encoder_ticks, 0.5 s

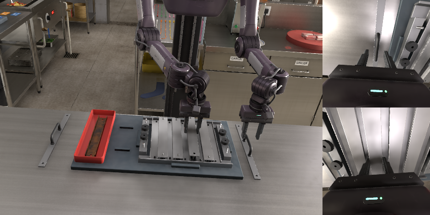R joints 20 -6 -26 65 -44 -85 71, 473 13 59, 0 0 -100, 0 -100 0, 35. L joints 15 3 9 75 -60 -89 51, 498 236 68, 0 0 -100, 1 -100 0, 44. Torso joints 905. Base. Camera 1433 -131 739, -85 2 -52, -2 100 7
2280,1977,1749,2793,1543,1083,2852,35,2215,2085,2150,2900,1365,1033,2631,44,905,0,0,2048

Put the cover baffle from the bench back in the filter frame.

2278,1980,1750,2795,1543,1084,2852,0,2215,2089,2138,2894,1372,1041,2634,44,905,0,0,2048
